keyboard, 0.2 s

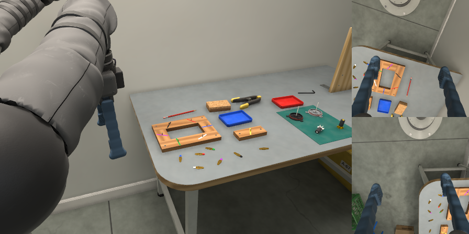R -156 324 458, 0 100 0, -43 0 91, 124. L -257 292 847, 0 100 0, -43 0 90, 124. Camera 607, -1 52 85, 100 2 0

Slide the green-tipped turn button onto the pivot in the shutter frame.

L> x9
